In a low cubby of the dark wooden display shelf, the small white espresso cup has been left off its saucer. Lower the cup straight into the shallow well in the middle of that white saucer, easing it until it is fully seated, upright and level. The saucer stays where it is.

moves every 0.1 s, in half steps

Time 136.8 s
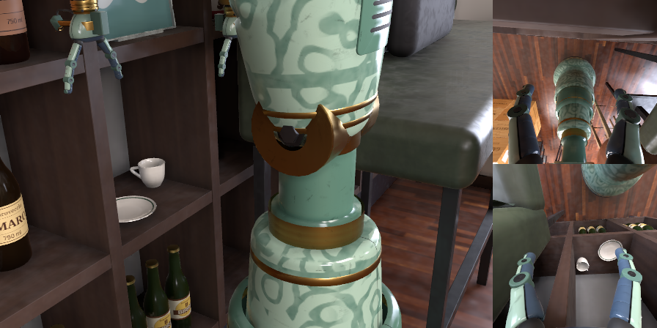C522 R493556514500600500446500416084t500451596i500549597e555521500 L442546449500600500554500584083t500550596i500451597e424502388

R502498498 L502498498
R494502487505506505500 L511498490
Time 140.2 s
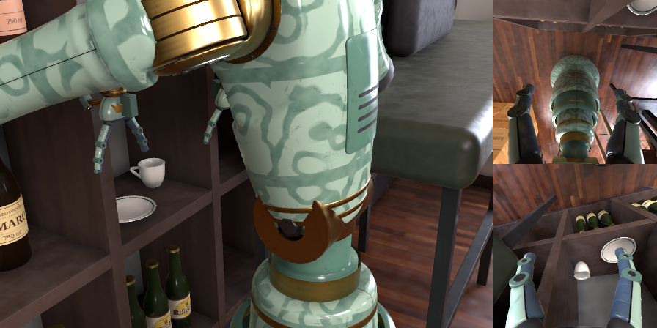C522 R487587505485598513434500425084t500450596i500549597e555556496 L450575443500600500554500584083t500550596i500451597e422538388

R502498498
hold
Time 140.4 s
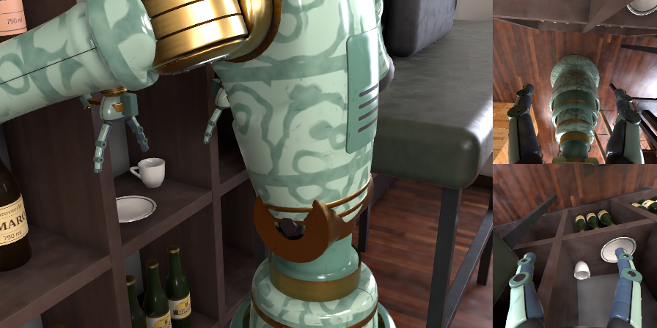C522 R487587505485598513434500425084t500450596i500549597e555556496 L451575443500600500554500584083t500550596i500451597e422537388

Rt500501500i500499500
R488508502t500505500i500495500
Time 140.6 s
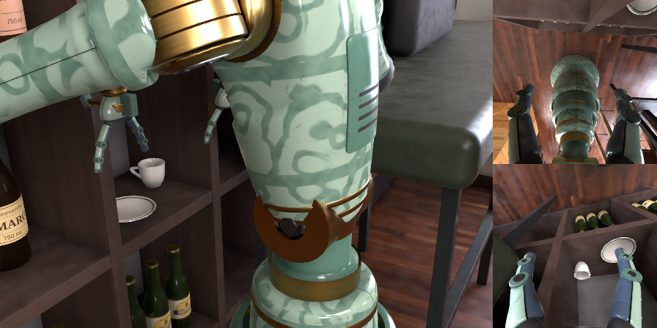C522 R486587506486598513434500425084t500451597i500548597e555556496 L451575443500600500554500584083t500550596i500451597e422538388

R471522508
R452536515505508503500t500504500i500496500
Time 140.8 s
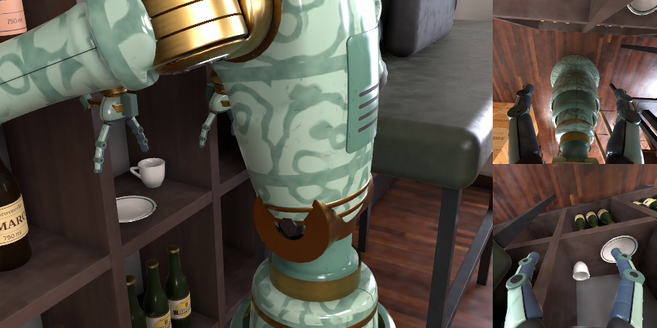C522 R482590507485598513433500426078t500455597i500544597e552558496 L451575443500600500554500584083t500550596i500451597e422538388

R436548519511520507500t500504500i500496500
R426550522516532510500i500496500
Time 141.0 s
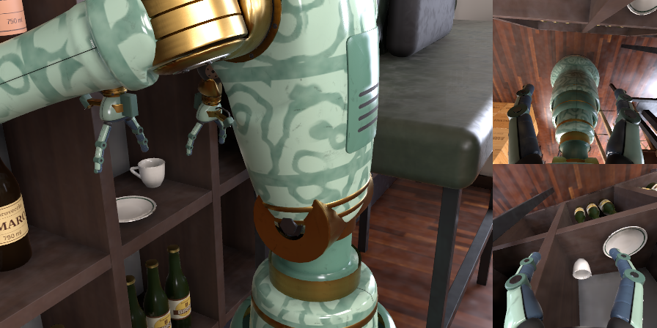C522 R475596509484597519427501432074t500458597i500542597e546562494 L451575443500600500554500584083t500550596i500451597e422538388

R423546527518540512500t500503500
R421540529520544513500t500508501i500486501
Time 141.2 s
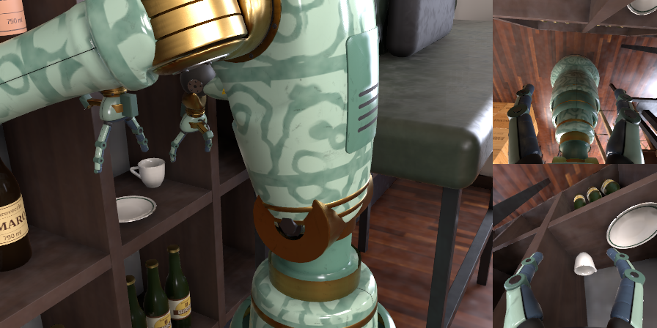C522 R467601513484595528417502444069t500460597i500540597e538567491 L450575443500600500554500584083t500550596i500451597e422538388

R417534530520546513500t500501500i500500499e413518484
R421526529518542512500t500508501i500487500e417488511
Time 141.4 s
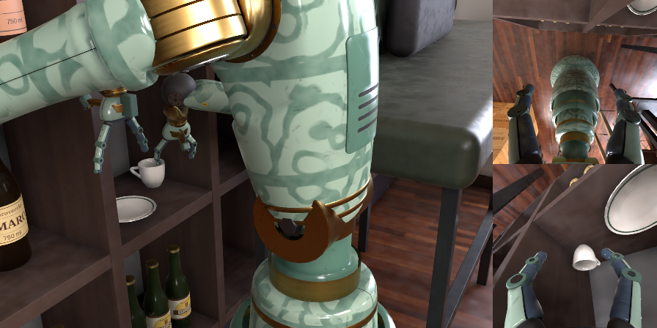C522 R457604516485592537409501459062t500462597i500535597e529569489 L450575443500600500554500584083t500550596i500451597e422538388

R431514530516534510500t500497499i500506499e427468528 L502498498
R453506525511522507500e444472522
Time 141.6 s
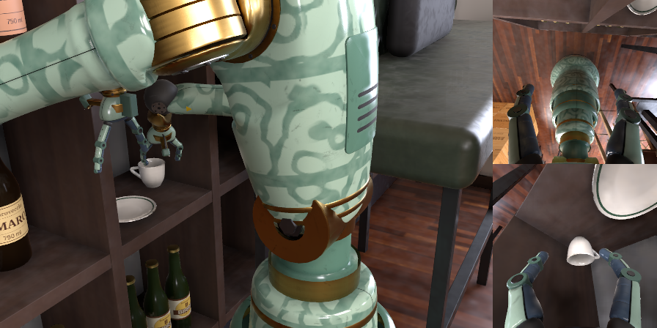C522 R451606520486589544405500470060t500463597i500534598e521566492 L451575443500600500554500584083t500550596i500451597e422538388

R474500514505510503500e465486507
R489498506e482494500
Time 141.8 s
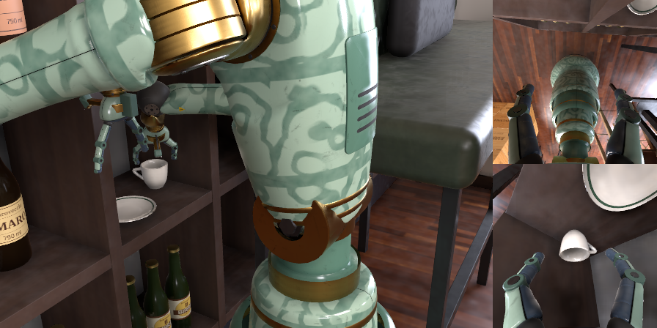C522 R448606521487588545404500472068t500460596i500539597e517564493 L451575443500600500554500584083t500550596i500451597e422538388

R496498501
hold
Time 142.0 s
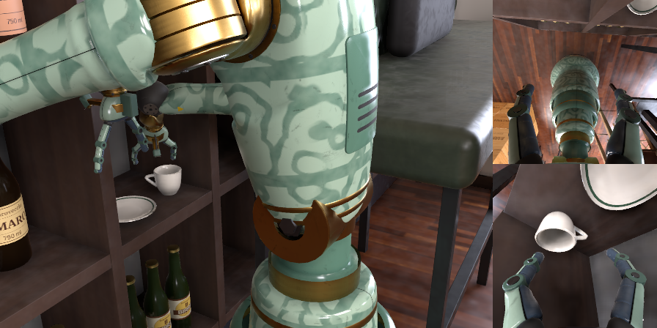C522 R448606521487588545404500472069t500460596i500540597e517564493 L451575443500600500554500584083t500550596i500451597e422538388

hold
R504498497
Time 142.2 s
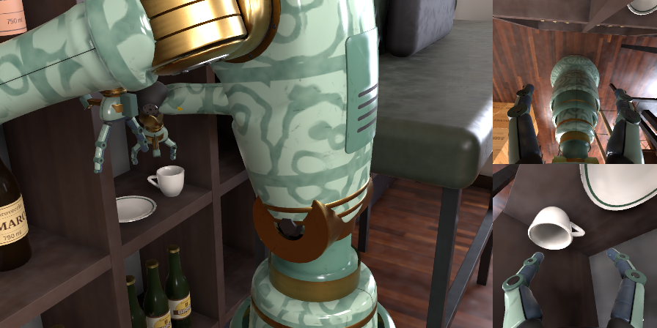C522 R448606521487588545404500472069t500460596i500540597e517564493 L451575443500600500554500584083t500550596i500451597e422538388

R517498492502490500500t500497500i500503500
R533498487502478500500
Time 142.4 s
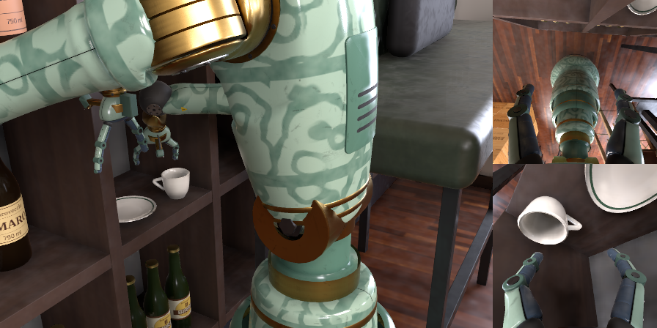C522 R450606520485588545406500467072t500458596i500541597e518564494 L450575443500600500554500584083t500550596i500451597e422538388

R548498481500468500500i500502500
R558498478500464500500
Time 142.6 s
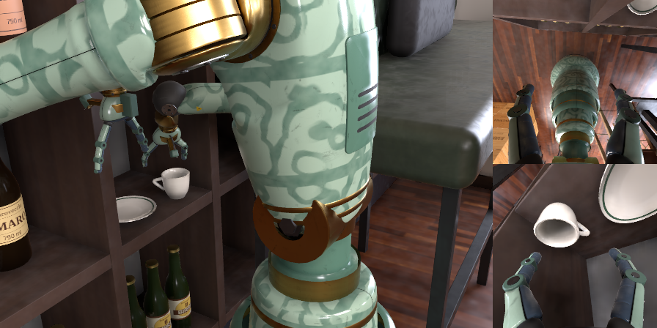C522 R455606518479588542410500456075t500457596i500542597e525563495 L451575443500600500554500584083t500550596i500451597e422538388

R555498476500466500500
R546498480500470500500
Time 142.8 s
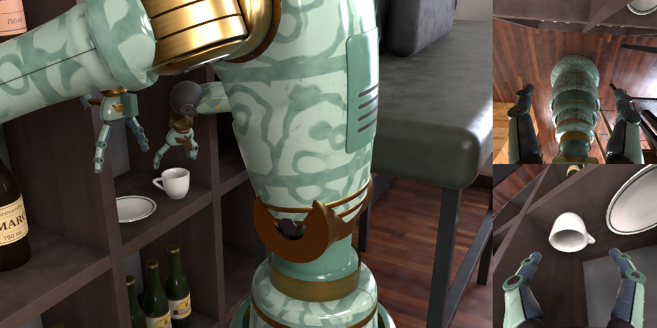C522 R461606516474588540416500445075t500457596i500542597e534562497 L451575443500600500554500584083t500550596i500451597e422538388

R530498486500482500500
R519498491
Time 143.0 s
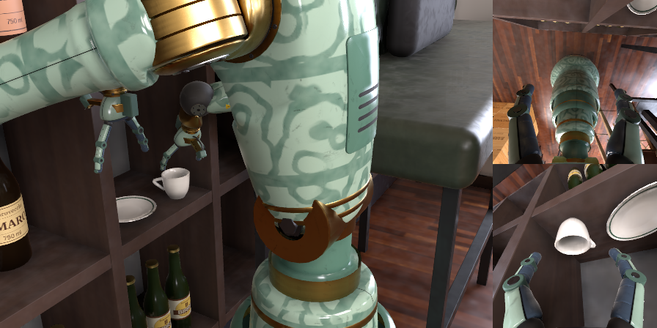C522 R463606515472588538419500441075t500457596i500542597e538560498 L451575443500600500554500584083t500550596i500451597e422538388

R509500495
hold
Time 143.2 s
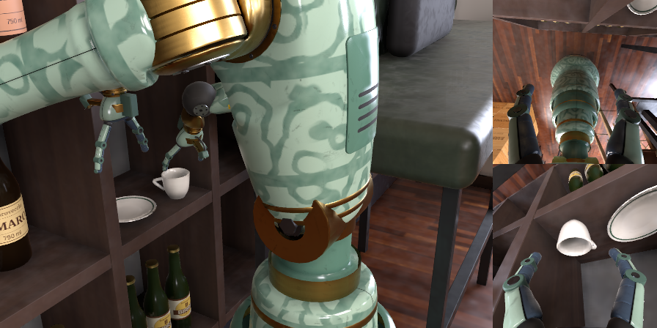C522 R464606514472588538419500441075t500457596i500542597e539560498 L451575443500600500554500584083t500550596i500451597e422538388

R502498498
hold
R500498500
R495506509
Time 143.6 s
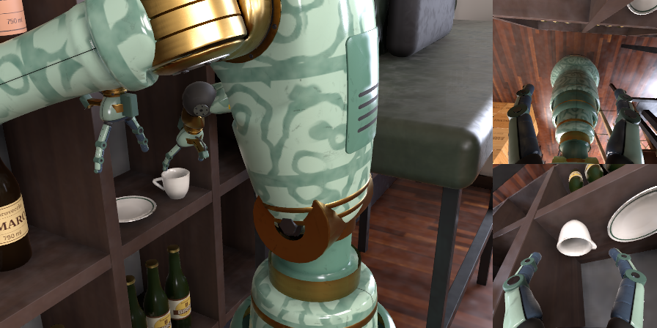C522 R464606514472588538419500441075t500457596i500542597e539560498 L451575443500600500554500584083t500550596i500451597e422538388

R491516519
R485534524
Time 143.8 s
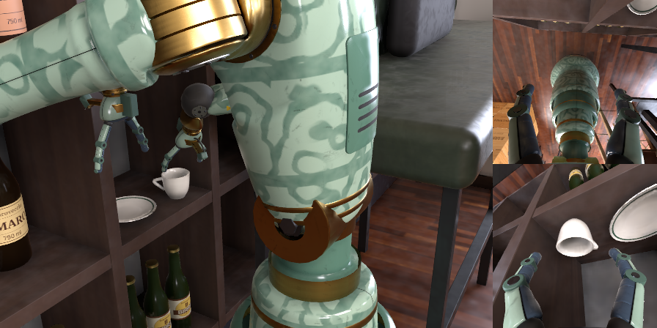C522 R463608517472588538419500441075t500457596i500542597e538560498 L451575443500600500554500584083t500550596i500451597e422538388

R483548525
R483550523
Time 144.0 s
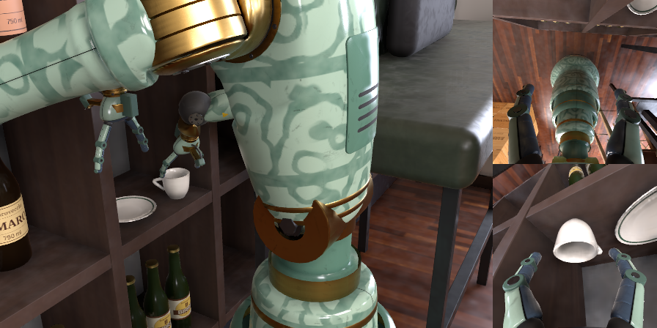C522 R461613519472588538419500441075t500457596i500542597e535562497 L451575443500600500554500584083t500550596i500451597e422538388

R486542518
R491530511
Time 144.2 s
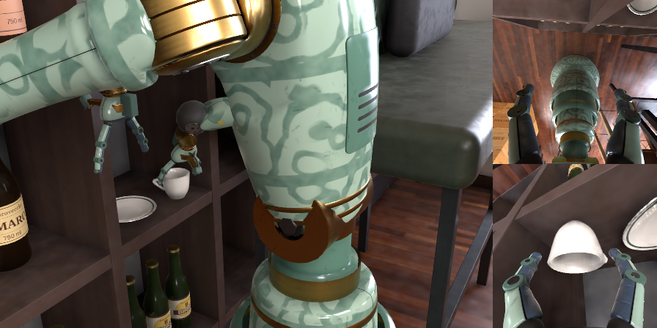C522 R460618522472588538419500441075t500457596i500542597e532564495 L451575443500600500554500584083t500550596i500451597e422538388

R495516507
R498506502
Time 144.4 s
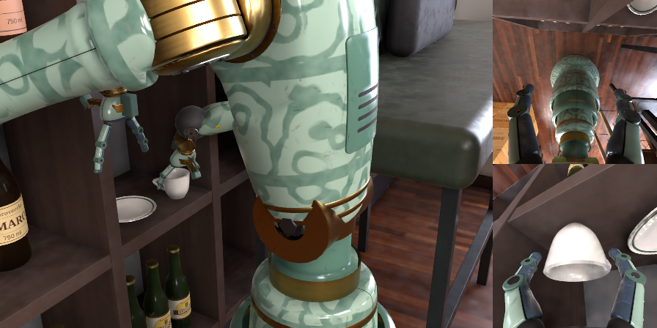C522 R459620523472588538419500441075t500457596i500542597e531564495 L451575443500600500554500584083t500550596i500451597e422538388

hold
hold
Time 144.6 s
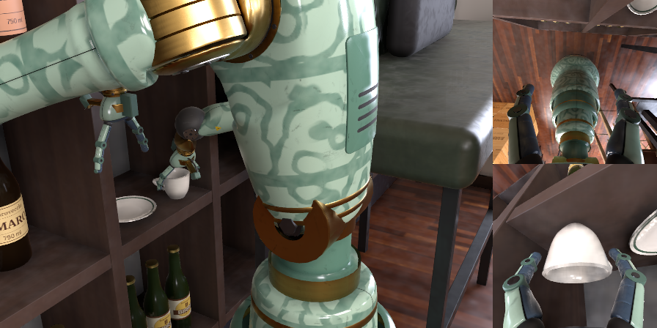C522 R459620523472588538419500441075t500457596i500542597e531564495 L451575443500600500554500584083t500550596i500451597e422538388

Rt500506500i500495500
hold
Rt500505500i500495500
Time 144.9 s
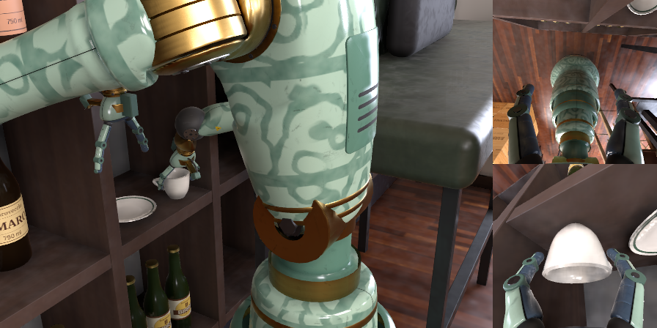C522 R459620523472588538419500441067t500461596i500539597e531564495 L451575443500600500554500584083t500550596i500451597e422538388

Ri500495500
Ri500495500
Rt500502500i500495500
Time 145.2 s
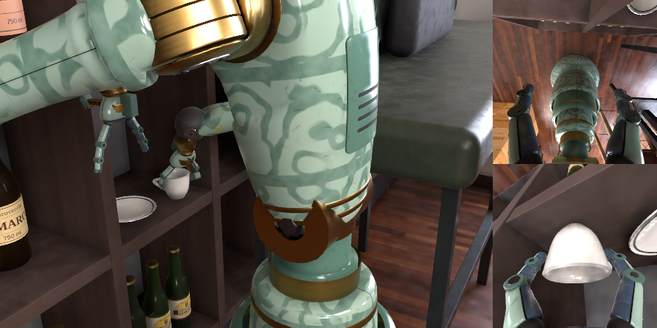C522 R459620523472588538419500441061t500463596i500535597e531564495 L451575443500600500554500584083t500550596i500451597e422538388

Rt500503500i500495500
Rt500503500i500501500
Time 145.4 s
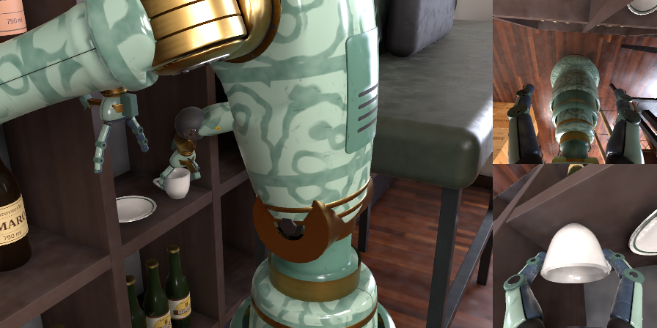C522 R459620523472588538419500441057t500465596i500533597e531564495 L451575443500600500554500584083t500550596i500451597e422538388

Rt500503500i500502500
Rt500499500i500497500
Rt500508500i500484499
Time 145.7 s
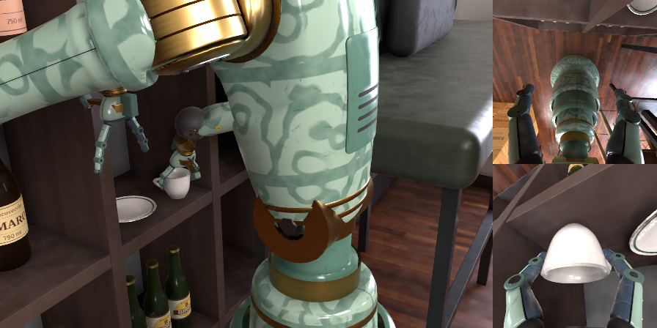C522 R459620523472588538419500441057t500466596i500534597e531564495 L451575443500600500554500584083t500550596i500451597e422538388

Rt500516499i500473495
Rt500522497i500469492
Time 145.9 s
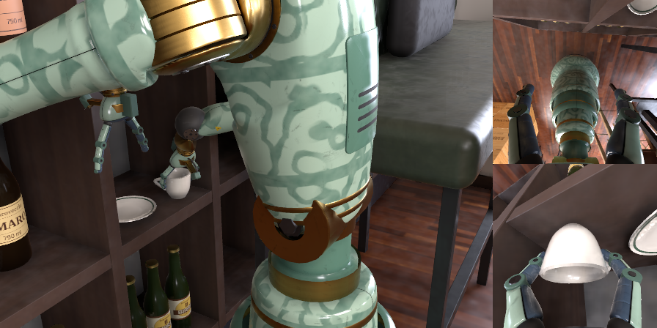C522 R459620523472588538419500441053t500466596i500530597e531564495 L451575443500600500554500584083t500550596i500451597e422538388

hold
Rt500524496i500469491
hold
Rt500523496
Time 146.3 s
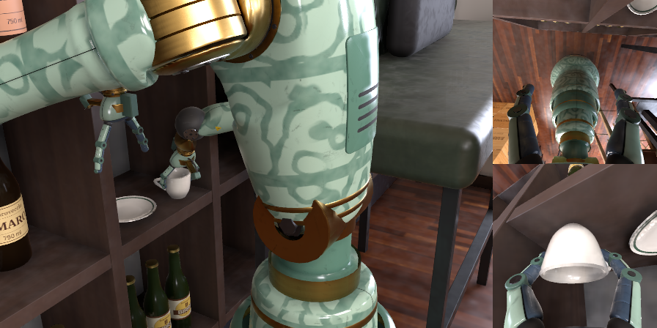C522 R459620523472588538419500441052t500467596i500530597e531564495 L451575443500600500554500584083t500550596i500451597e422538388

R500496498
R495484493
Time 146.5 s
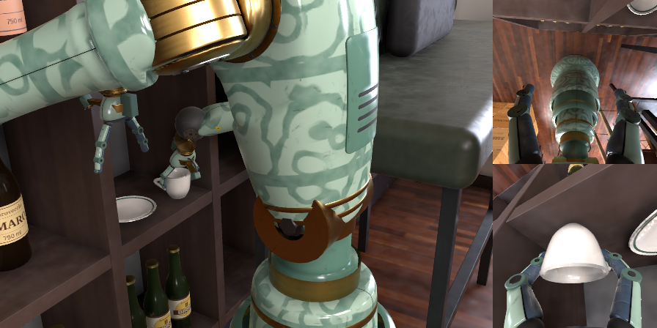C522 R459620523472588538419500441052t500467596i500530597e531564495 L451575443500600500554500584083t500550596i500451597e422538388

R486472486500496500500
R468466470500486500500e483492506
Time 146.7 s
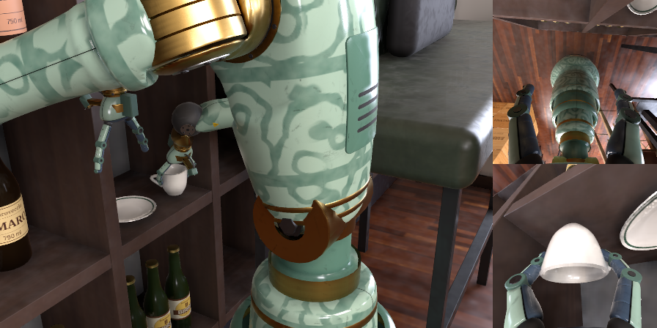C522 R457617521471588538421500439052t500467596i500530597e530564495 L451575443500600500554500584083t500550596i500451597e422538388

R451466452500474500500
R438470442500468502500
